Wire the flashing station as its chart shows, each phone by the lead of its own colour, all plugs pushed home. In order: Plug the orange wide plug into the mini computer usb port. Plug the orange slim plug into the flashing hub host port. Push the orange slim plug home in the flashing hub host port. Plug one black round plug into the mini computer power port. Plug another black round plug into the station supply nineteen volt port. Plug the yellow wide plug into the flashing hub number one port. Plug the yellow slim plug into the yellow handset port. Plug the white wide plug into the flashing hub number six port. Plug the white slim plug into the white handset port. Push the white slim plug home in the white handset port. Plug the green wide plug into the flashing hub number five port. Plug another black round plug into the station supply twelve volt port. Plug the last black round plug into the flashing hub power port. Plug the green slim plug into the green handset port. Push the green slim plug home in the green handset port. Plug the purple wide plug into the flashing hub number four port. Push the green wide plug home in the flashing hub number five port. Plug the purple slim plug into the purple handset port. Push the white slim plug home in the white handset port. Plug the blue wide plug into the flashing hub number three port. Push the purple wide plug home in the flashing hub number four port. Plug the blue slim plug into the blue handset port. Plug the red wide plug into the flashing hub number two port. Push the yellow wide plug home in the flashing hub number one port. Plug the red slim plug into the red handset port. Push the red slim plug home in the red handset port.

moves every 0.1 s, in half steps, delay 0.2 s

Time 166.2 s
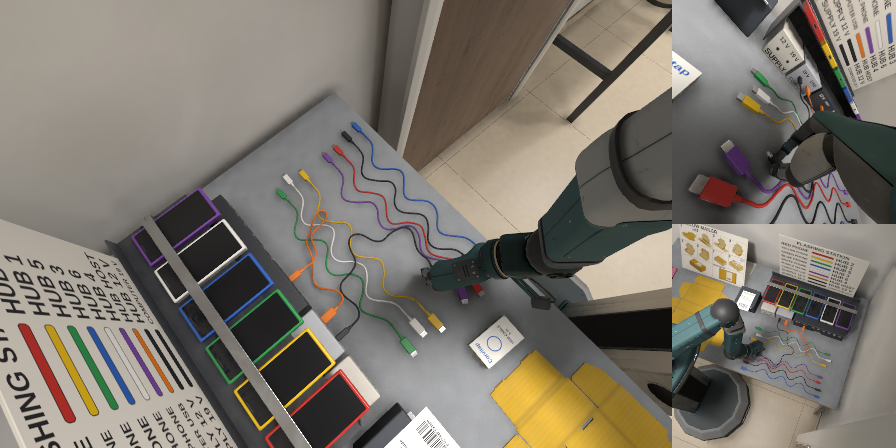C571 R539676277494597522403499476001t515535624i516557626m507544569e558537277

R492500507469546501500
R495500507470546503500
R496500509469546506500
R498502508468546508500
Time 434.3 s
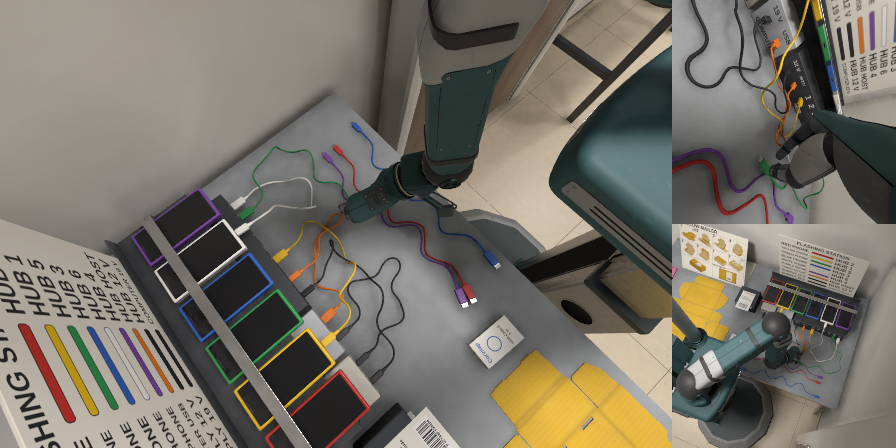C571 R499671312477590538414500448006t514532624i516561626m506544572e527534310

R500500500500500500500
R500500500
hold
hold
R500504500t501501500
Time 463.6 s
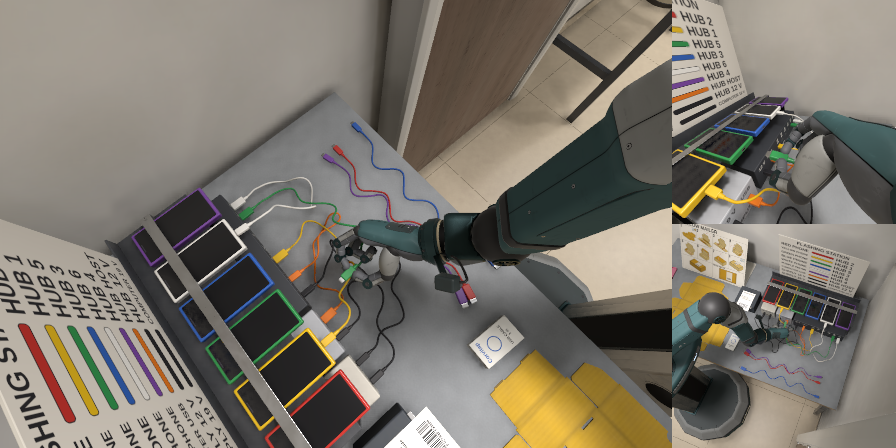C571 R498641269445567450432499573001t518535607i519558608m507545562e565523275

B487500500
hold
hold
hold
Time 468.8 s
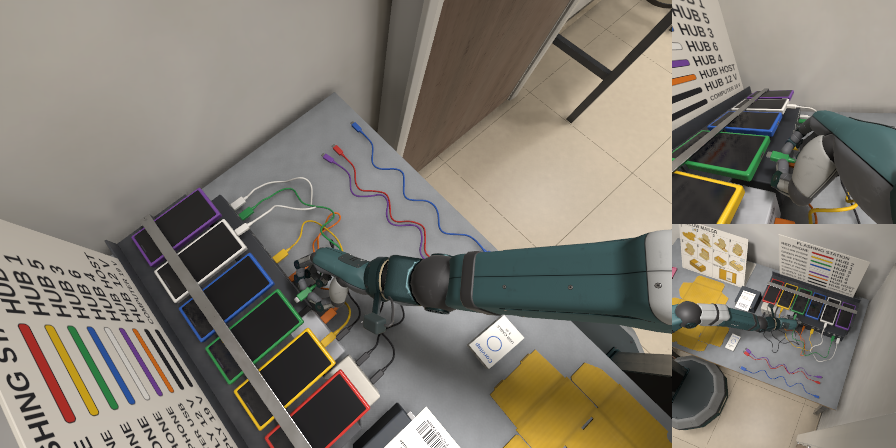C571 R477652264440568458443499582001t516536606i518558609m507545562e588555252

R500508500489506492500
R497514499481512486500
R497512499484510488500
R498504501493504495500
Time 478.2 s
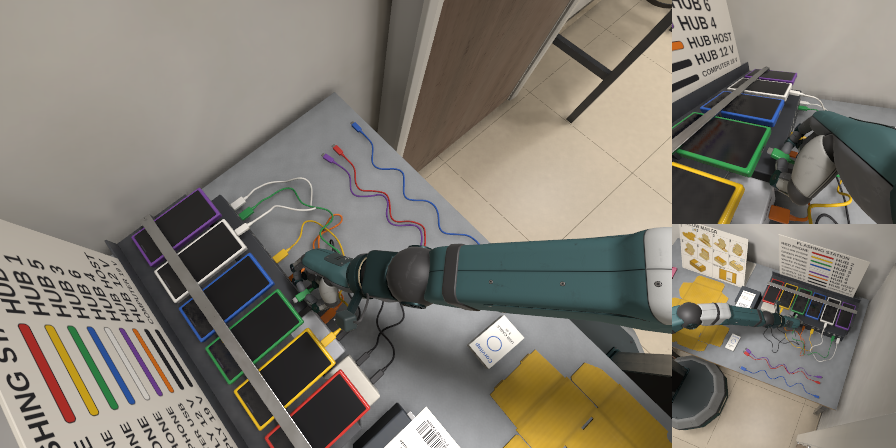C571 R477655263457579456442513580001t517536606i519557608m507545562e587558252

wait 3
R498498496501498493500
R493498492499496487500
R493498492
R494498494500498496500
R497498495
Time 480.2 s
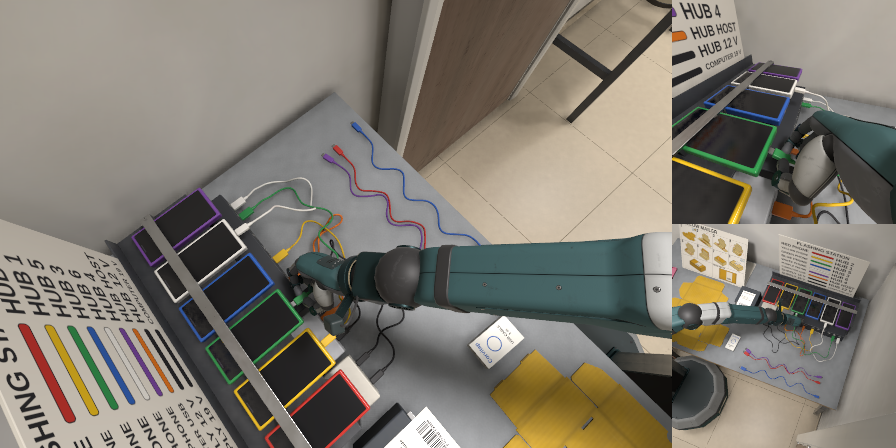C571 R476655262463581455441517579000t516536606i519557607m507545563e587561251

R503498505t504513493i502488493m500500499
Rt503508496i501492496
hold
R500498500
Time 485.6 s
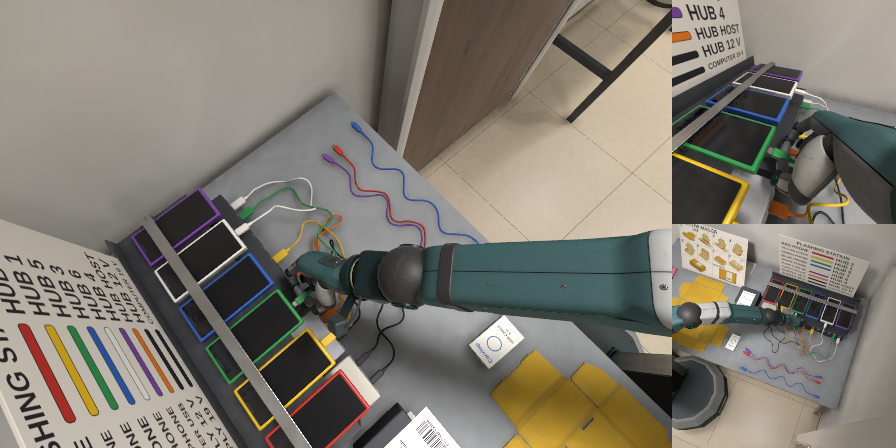C571 R476654262464582456440516578000t517536606i522557608m507545562e587559251

hold
R498500496
R498500496
R495500496
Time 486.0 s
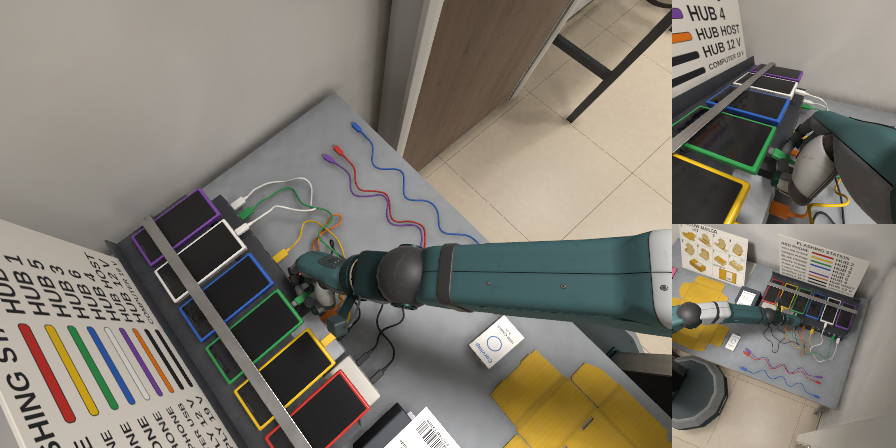C571 R476654262464582456440516578000t516536606i518558608m507545562e587559251

R495498496
Rt503510495i502491495m500500501
Rt503511494i502489494
Rt503513493i502487493
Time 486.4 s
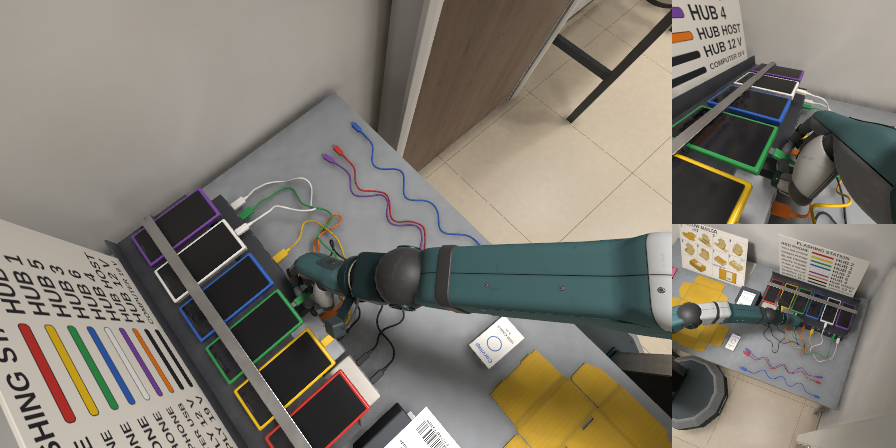C571 R476654261464582456440516578000t516536606i518558608m507545562e587560251

Rt504515492i503486492
Rt504517490i502484490
Rt504518489i498483489
Rt505518489
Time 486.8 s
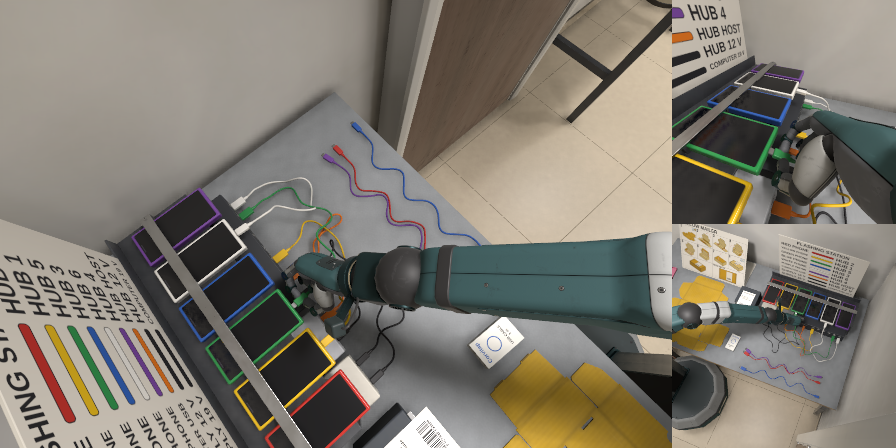C571 R476654261464582455440516578000t516536605i523557608m507545563e587560251

Ri503483489
hold
hold
R502498504
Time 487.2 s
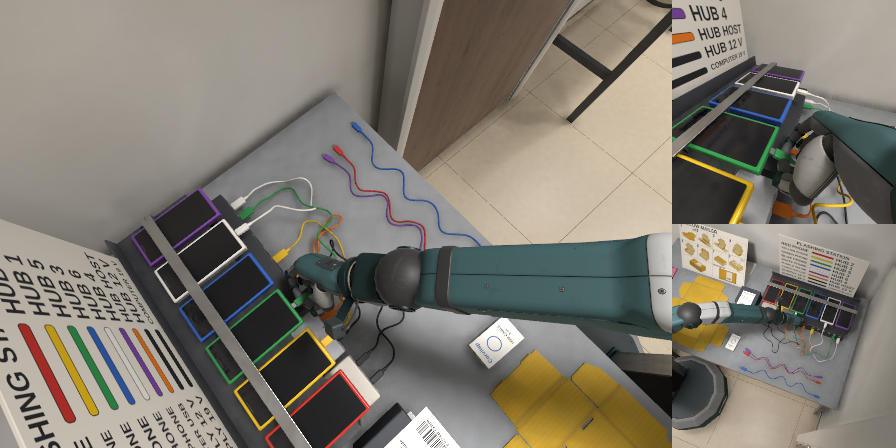C571 R476654261464582455440516578000t515537606i519557608m507545563e587560251

R506498506
R509500509
R510500510500502500500t505515491i503486492
Rt504511494i501490495m500500499
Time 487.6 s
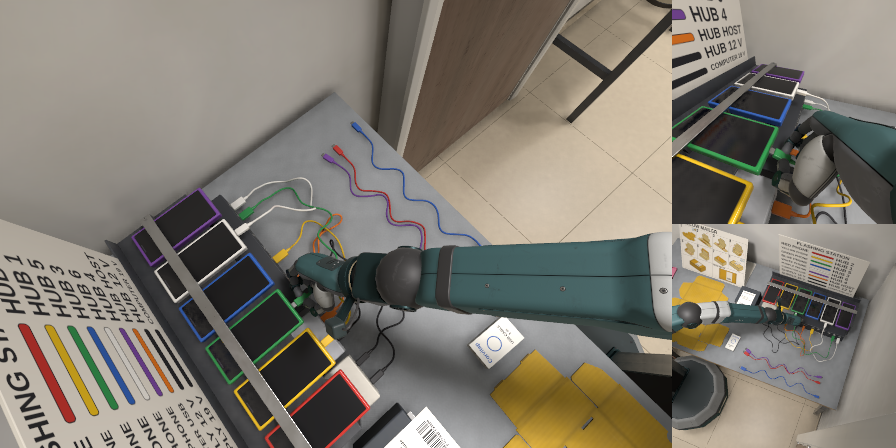C571 R476654261464582456440516578000t516536606i519557608m507545563e587559251

Rt504508496i502493497
hold
Ri502492496
hold
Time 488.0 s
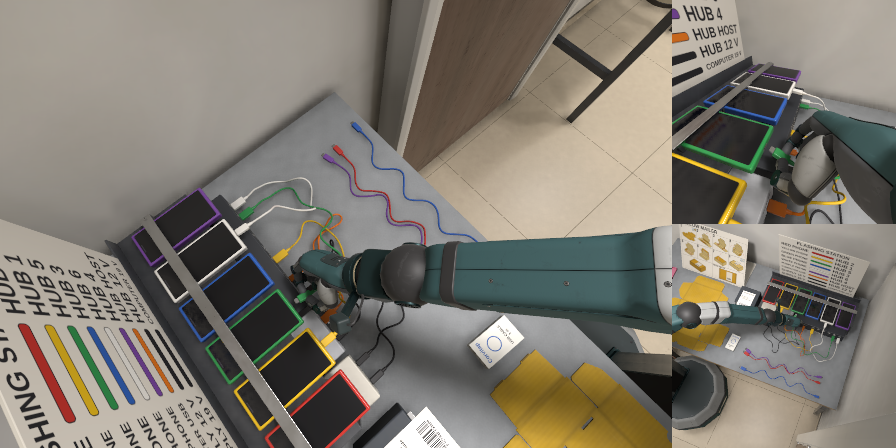C571 R477654263464582456440516579000t517536606i518558608m507545562e587558251

hold
hold
hold
hold
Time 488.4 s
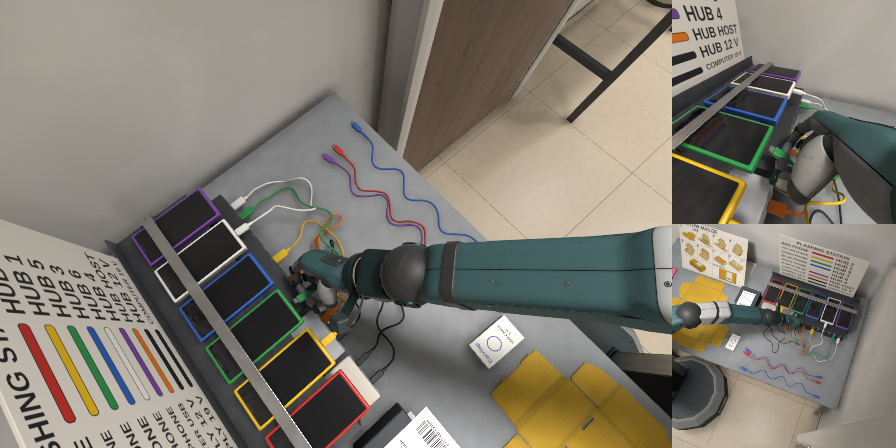C571 R477654263464582456440516579001t518536606i519558609m507545562e587558252

R497502499502498499500
R493504499504496498500
R492506498504494498500
R494506497504496498500
R495502498
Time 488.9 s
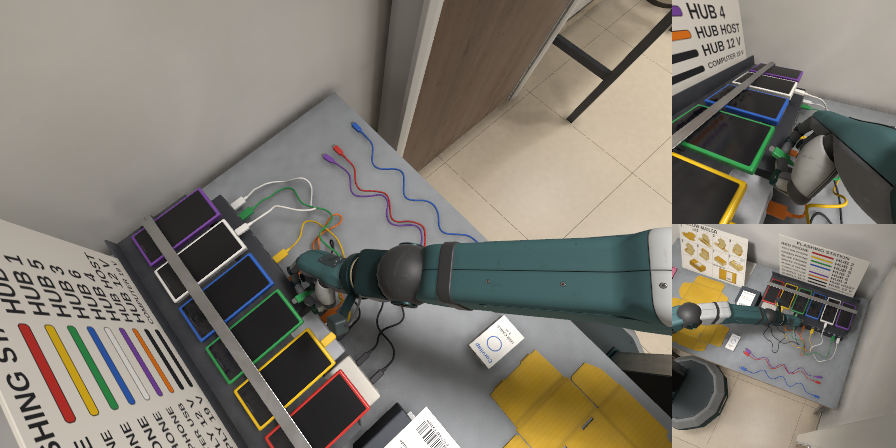C571 R476654263465583456439515578001t518536606i519558609m507545562e587559251

R496500497502498499500
R496500497
R495500496
Rt501510495i501489494m500500501
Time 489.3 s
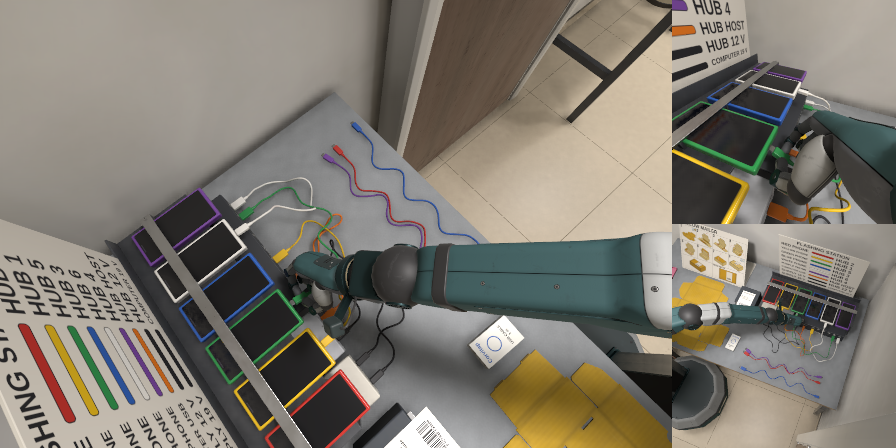C571 R476655262467584457437515576001t518536606i519558609m507545562e587562251

Rt502512494i502488493
Rt502514492i502486491
Rt503515492i502484490
Rt504516491i499483488
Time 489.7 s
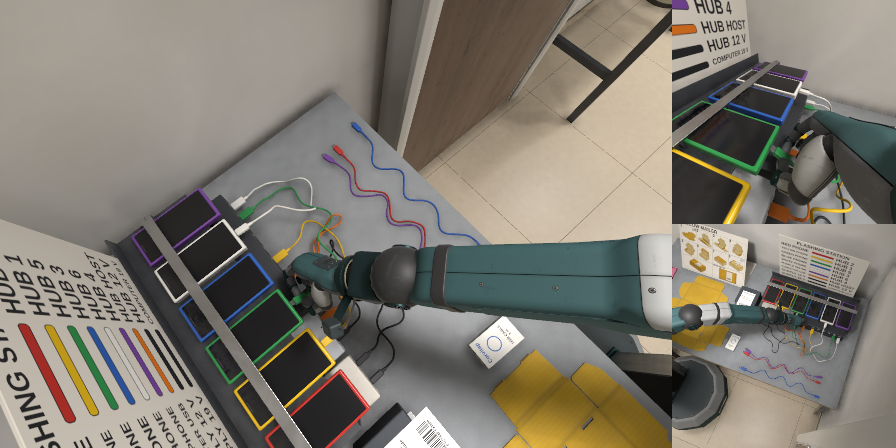C571 R475655262467584457437515576000t517536605i520558608m507545562e587563251

Ri501482488
Rt505515492i503484489
Rt505516491i504482488
hold
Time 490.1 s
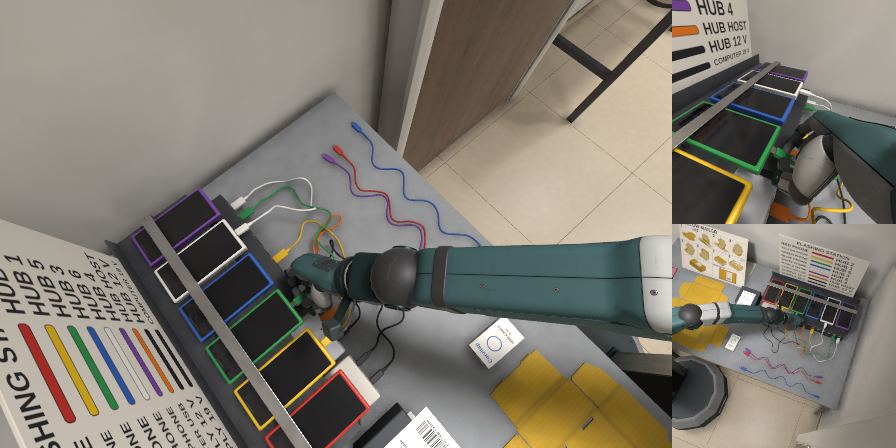C571 R475655261467584457437515576000t516537605i518558608m507545563e587563251

hold
R498500501500500500500
R497500499
hold
hold
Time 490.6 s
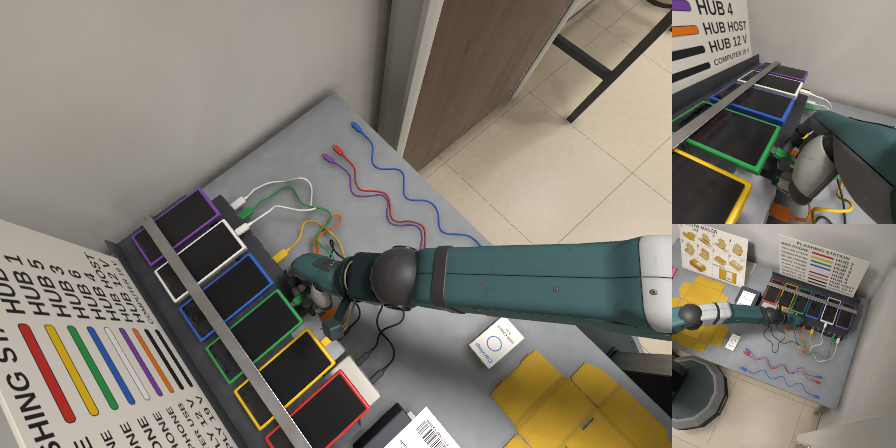C571 R475655261467584457437515576000t516537604i519558608m507545563e587563251

R498496501
R498492501
R498490501
R497490499
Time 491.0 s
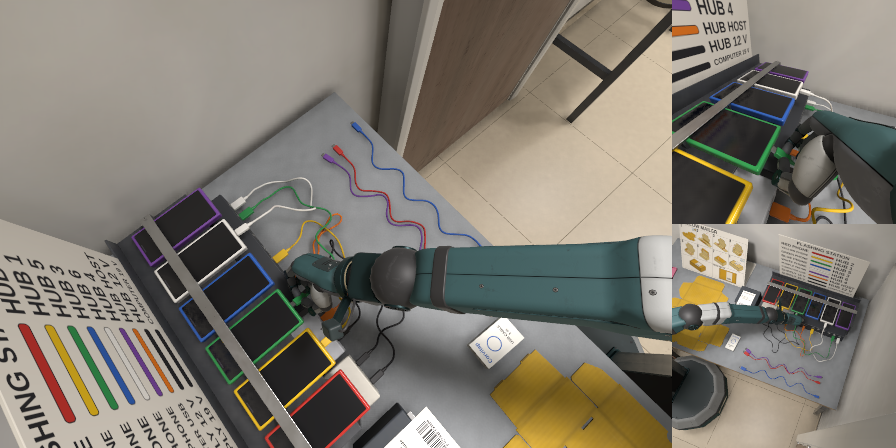C571 R475655261467584457437515576000t516537604i519558608m507545563e587563251

hold
R495492496
R495492496
hold
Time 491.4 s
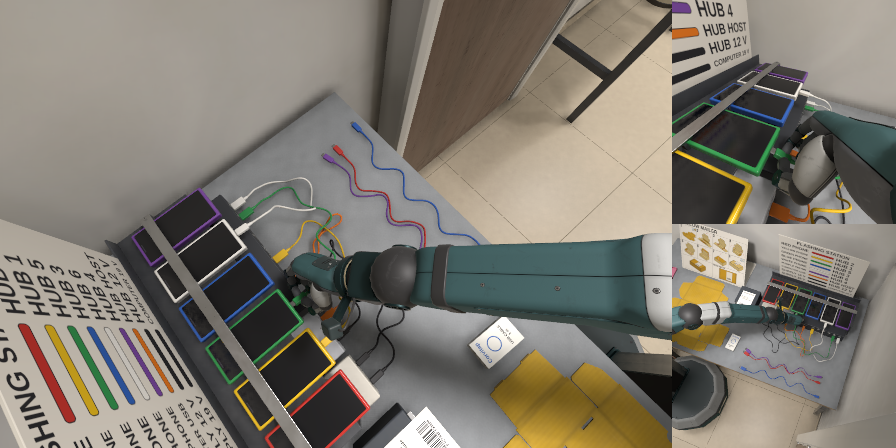C571 R475654262467584457437515576000t516537605i518558608m507545563e587562251

hold
hold
hold
hold
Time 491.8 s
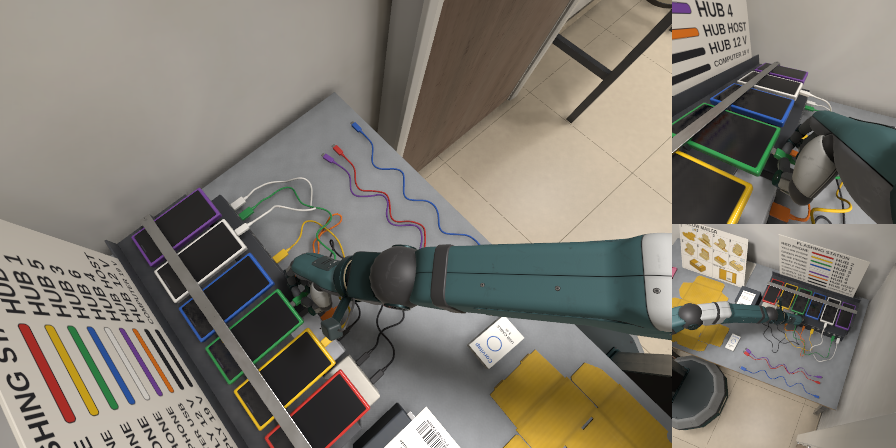C571 R475654261467584456437515576000t516538605i518558608m507545563e587562251

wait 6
R494492497
hold
hold
hold
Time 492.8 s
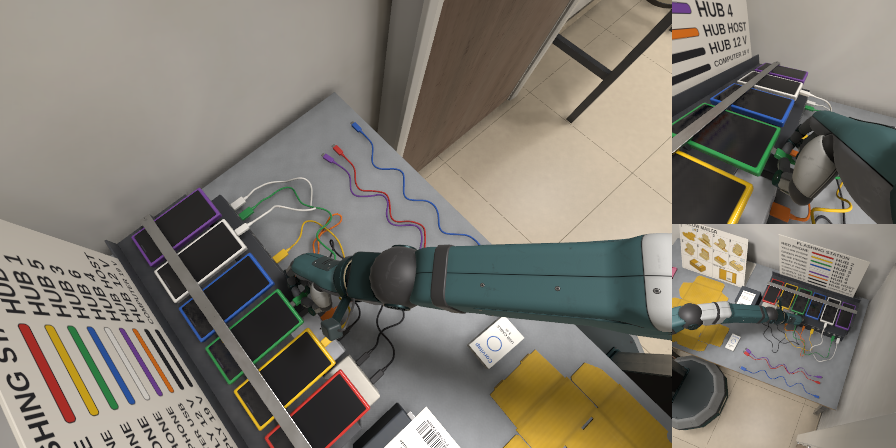C571 R475654261467584456437515576000t516538605i518558608m507545563e587562251

R495488496
R495486496
R494484497
R493482495
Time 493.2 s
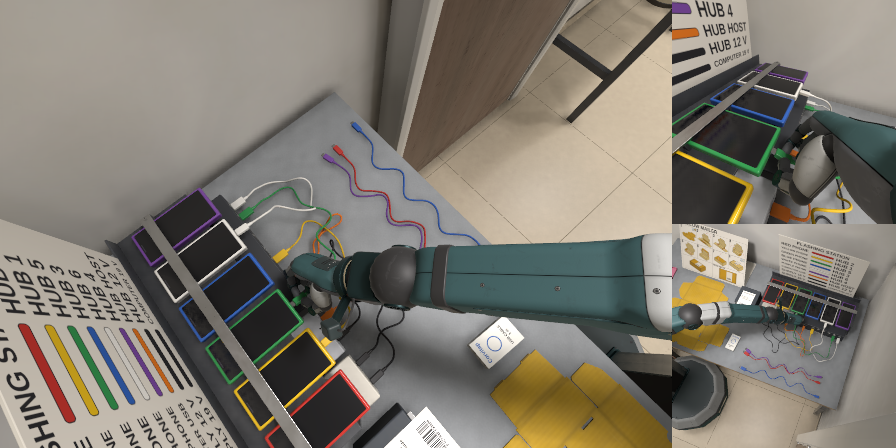C571 R475654261467584456437515576000t515538605i518558608m507545563e587561251

hold
R493484495
hold
hold
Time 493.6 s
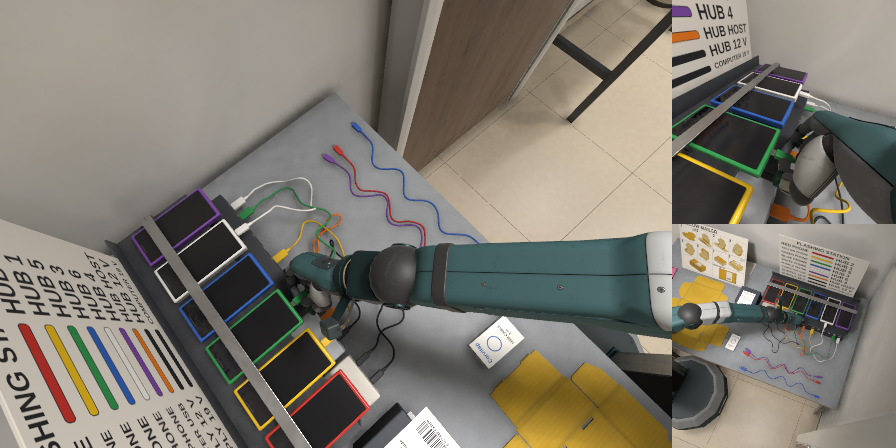C571 R475653261468584456437516576000t515538605i518558608m507545563e587561251

hold
hold
hold
Rt507516491i504482487
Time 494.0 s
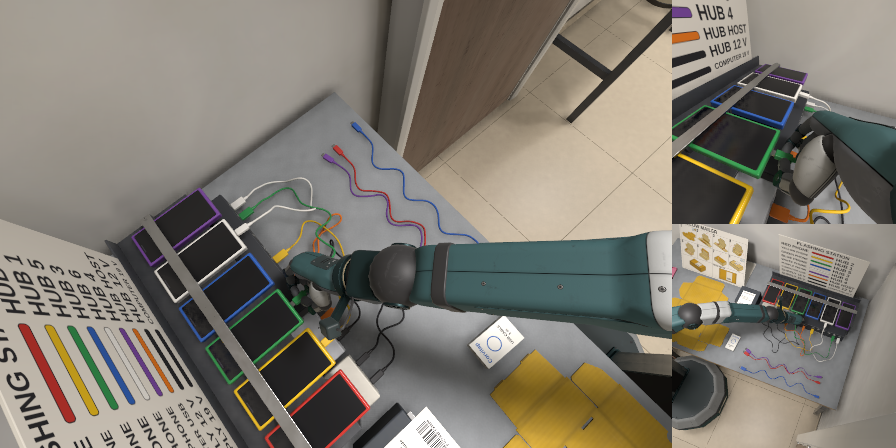C571 R475653261468584456437516576000t515537605i518558608m507545563e587561251

hold
hold
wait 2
R495492496
R498494496
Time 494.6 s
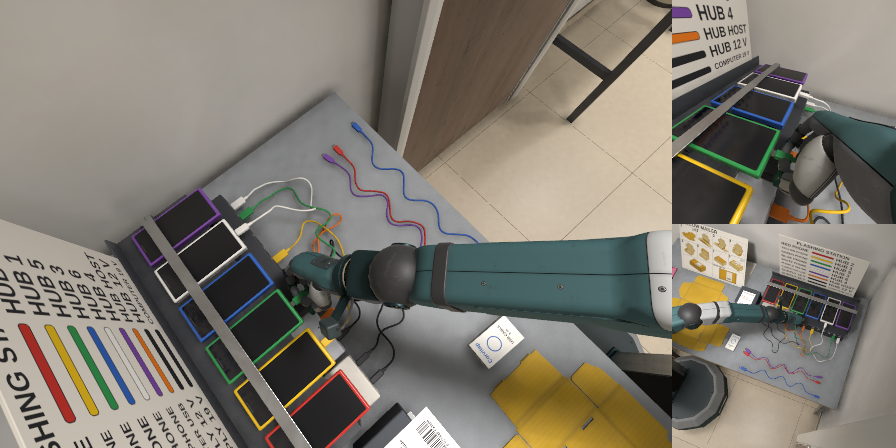C571 R475653262468584456437516576000t515537605i518558608m507545563e587561251

R499498498
R501500502
R501502502
R502502504
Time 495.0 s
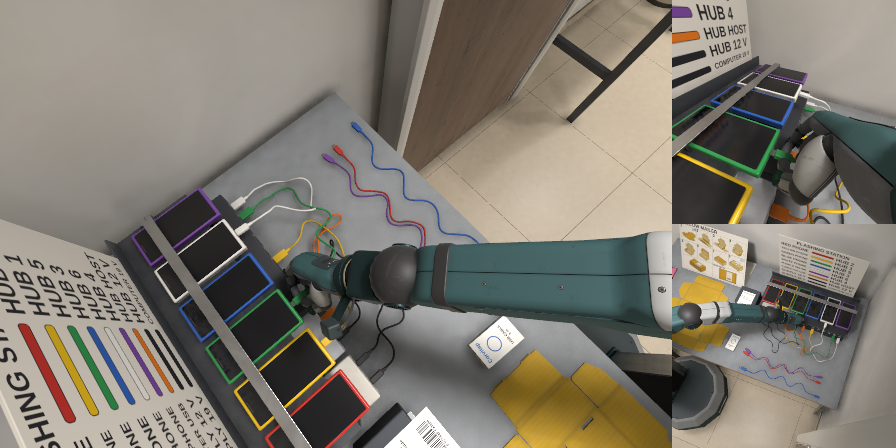C571 R475653262467584457437515576000t516537605i519558608m507545563e587561251

R505504504
R506506506500502500500
R504506507t504513494i503486491
R503506505t503509497i502489493m500500499
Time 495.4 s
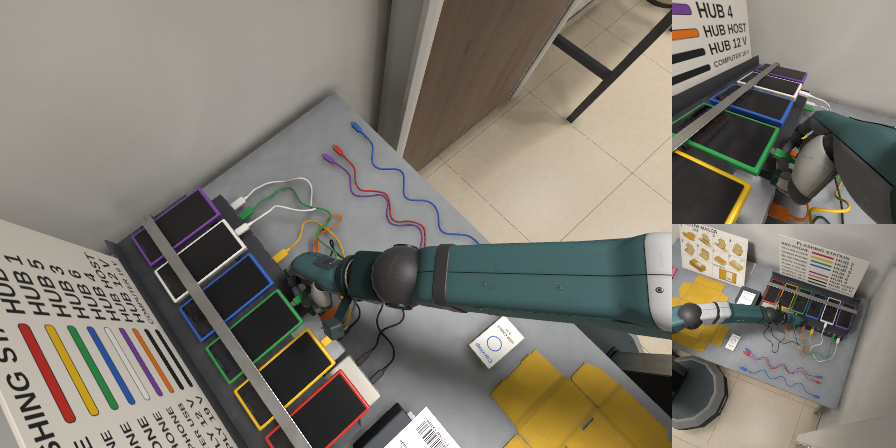C571 R475654262467584457437515576000t517537605i519557608m507545563e587561251

Rt503506498i502491495
R501502497
Rt501508496
hold
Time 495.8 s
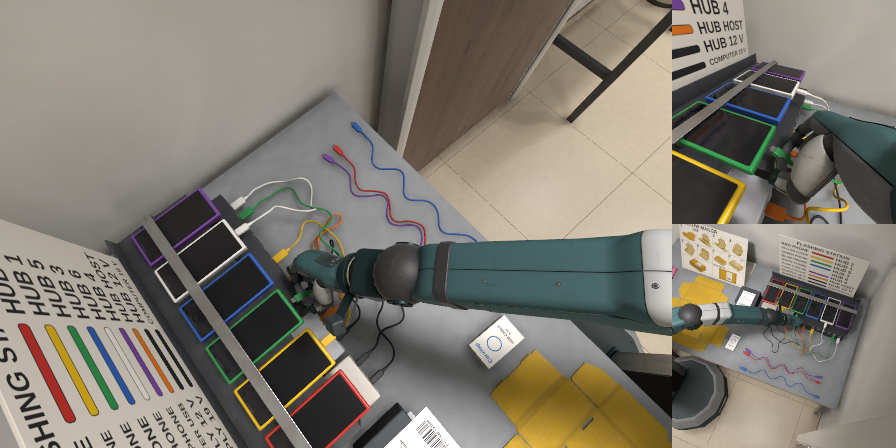C571 R476655263467584457438515577001t520536607i519557607m507545562e587561252

R498500501
R497500499
R498500496
R497498495
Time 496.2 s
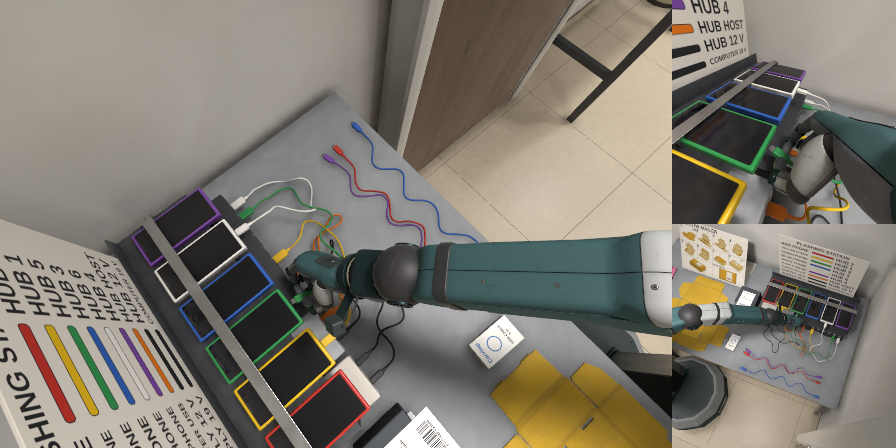C571 R476655263467584457438515577001t520535606i519557608m507545562e587562251

R495500496
R495500496500500500500
Rt501510495i501490494m500500501
Rt501512494i501488493
